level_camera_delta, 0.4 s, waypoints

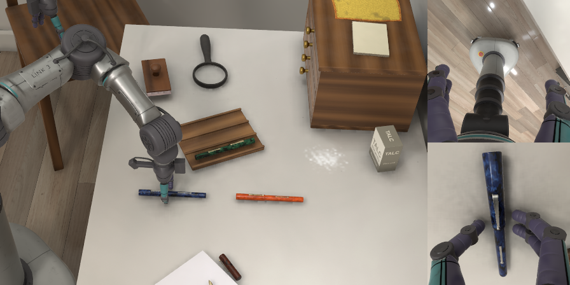R -67 1145 917, 4 100 0, 2 0 100, 25, tips 0 -18 96, 8 17 97, -8 18 97. L -311 938 1166, 0 100 0, 68 0 -73, 83, tips 0 50 96, 8 -49 97, -8 -49 97. Camera 1156, 2 73 68, 100 -3 0

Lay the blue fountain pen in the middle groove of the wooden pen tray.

R500501500500500500486t500508500i500493500m500493500 L500500500
